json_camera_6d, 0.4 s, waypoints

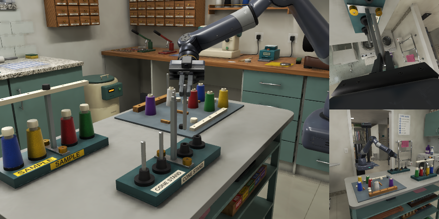R 61 -54 922, -12 76 -64, 99 3 -14, 11. Base. Camera 1274, -1 -95 -31
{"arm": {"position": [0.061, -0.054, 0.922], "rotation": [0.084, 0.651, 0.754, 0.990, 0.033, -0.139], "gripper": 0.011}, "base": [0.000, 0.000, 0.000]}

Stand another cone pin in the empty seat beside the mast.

{"arm": {"position": [0.062, 0.002, 0.939], "rotation": [0.088, 0.646, 0.758, 0.989, 0.031, -0.141], "gripper": 0.000}, "base": [0.000, 0.000, 0.000]}
